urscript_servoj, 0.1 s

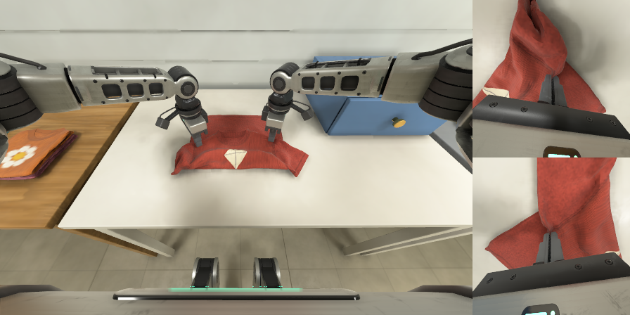R joints 93 24 -110 76 96 -73 -20, 522 -127 819, 2 -1 -100, -94 33 -2, 2. L joints 90 29 -104 85 90 -76 -2, 498 134 819, 2 1 -100, 85 53 2, 2. Torso joints 349. Base. Head 0 52. Camera 116 0 1215, 62 0 -78, 0 -100 0
servoj([1.6230, 0.4172, -1.9139, 1.3350, 1.6731, -1.2698, -0.3405]) # right
rq_move(250) # right
servoj([1.5712, 0.5066, -1.8168, 1.4775, 1.5735, -1.3286, -0.0371]) # left
rq_move(250) # left
set_torso([0.349])
set_base([0.000, 0.000, 0.0000])
set_head([0.0009, 0.9001])

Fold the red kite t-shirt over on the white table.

servoj([1.6506, 0.4480, -1.8944, 1.3831, 1.6920, -1.3019, -0.3569]) # right
rq_move(255) # right
servoj([1.5959, 0.5255, -1.7945, 1.5057, 1.5991, -1.3603, -0.0784]) # left
rq_move(255) # left
set_base([0.000, 0.000, 0.0001])
